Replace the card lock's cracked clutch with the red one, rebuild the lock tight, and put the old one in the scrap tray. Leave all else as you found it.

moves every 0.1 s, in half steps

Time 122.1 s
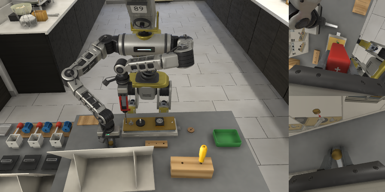C539 R442737441500600500400500498027e393654487 L462685471497600499498501600042e534618464

hold
hold
hold
hold
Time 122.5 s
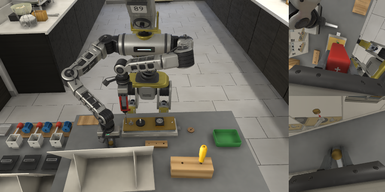C539 R442737441500600500400500498027e393654487 L462686470497600499498501600042e534618464

hold
hold
L502528499
hold
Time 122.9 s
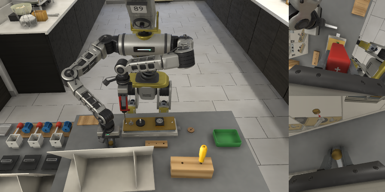C539 R442737441500600500400500498027e393654487 L462686471495600500499500600042e535618464

hold
L503528498501500497500
hold
hold
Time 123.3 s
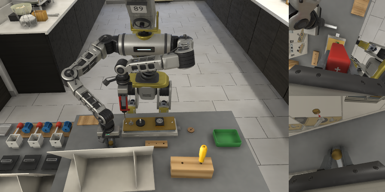C539 R442737441500600500400500498027e393654487 L462686471495600501499499600042e535618464

hold
hold
hold
hold
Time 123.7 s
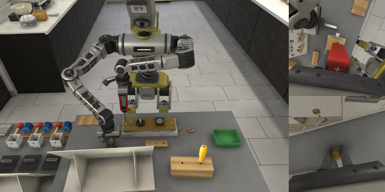C539 R442737441500600500400500498027e393654487 L462686471496600501498499600042e535618464

hold
hold
hold
hold
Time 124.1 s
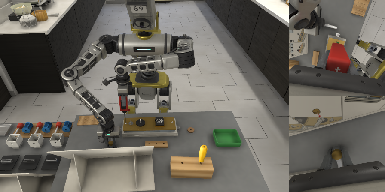C539 R442737441500600500400500498027e393654487 L462686471495600500498499600042e535618464

L502508499
L503490498
L504478500
L505474504
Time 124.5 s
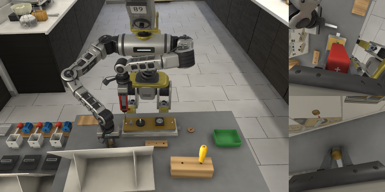C539 R441737441500600500400500498027e393654487 L462684471496600500499500600042e535617464

L505484504
hold
hold
hold
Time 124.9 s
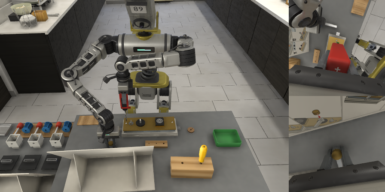C539 R441737441500600500400500498027e393654487 L463682471496600500499500600042e536616464

L496508498
L494518497499500503500
L496522498
L499520498
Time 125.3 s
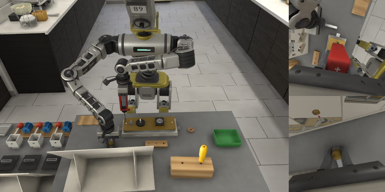C539 R441737441500600500400500498027e393654487 L462686470495600500499500600042e535618464

L500520500
L500522500
L500524500
hold
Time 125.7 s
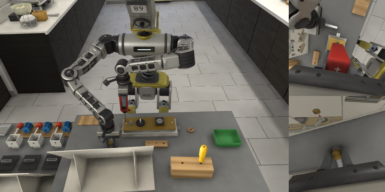C539 R442737441500600500400500498027e393654487 L462686471496600500498500600042e535618464

hold
L496522498
L497520499
hold
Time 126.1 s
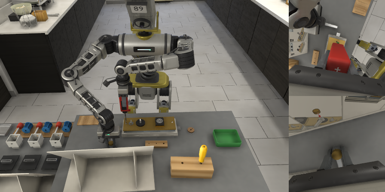C539 R442737441500600500400500498027e393654487 L462686471496600500497500600042e535619464

L497522499
hold
hold
hold
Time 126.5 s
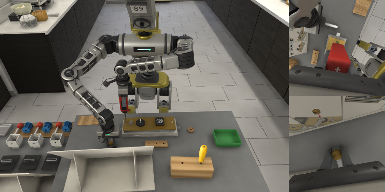C539 R442737441500600500400500498027e393654487 L462686471497600500496500600042e535619464

hold
hold
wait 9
L497512499
L497502499
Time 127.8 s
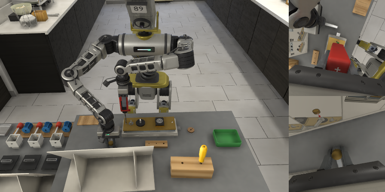C539 R442737441500600500400500498027e393654487 L462686471497600500497500600042e535619464

L497500499499498503500
L497496499499492503500
L499478498
L505458493499502503500
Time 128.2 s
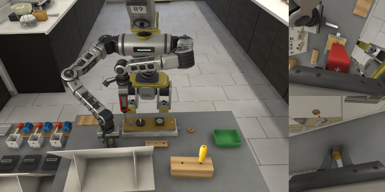C539 R441737441500600500400500498027e393654487 L462685470496600500493500600042e535618464

L532458468500520500500
R500496500 L560472443500538500500
R502480499 L572488429500548500500
R504456502 L575496425500552500500
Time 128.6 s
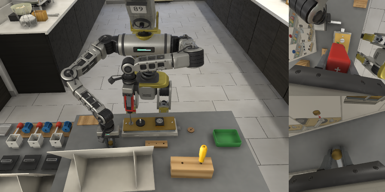C539 R441735441500600500400500498027e393653487 L473679460495600501518500598042e547617463

R510430510 L575498425500552500500
R522416518e488458500 L576500427500552500500
R541426532502498499500e499462494 L577500424500554500500
R558444545502496499500e513470486 L577498424500554500500
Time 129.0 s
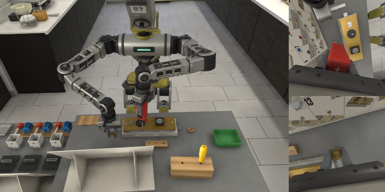C539 R447720445500600499400500498027e391645487 L489679443496600503555500584042e560622463

R570466555500496500500e522486483 L575498425500552500500e533508506
R575482559501496502500 L575498425497552499500
R578492561500496500500 L575498425497554499500
R578498561500496500500 L577500424500554500500
